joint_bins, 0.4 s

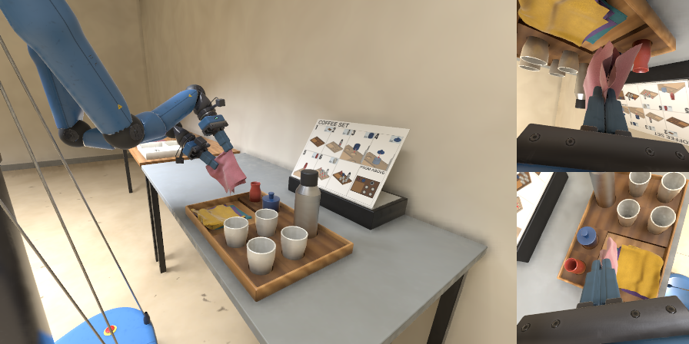R joints -34 22 91 -40 -110 -100, 548 -66 1055, 32 -52 -79, -87 -49 -3, 2. L joints -14 -3 101 39 -56 -53, 520 -17 983, 50 -67 -55, 82 57 5, 6. Torso joints 798. Base. Camera 172 -850 1233, 52 80 -30, 84 -54 2

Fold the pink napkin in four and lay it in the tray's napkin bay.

134 124 136 137 129 125 2 131 134 127 133 110 118 11 128 128 128 128
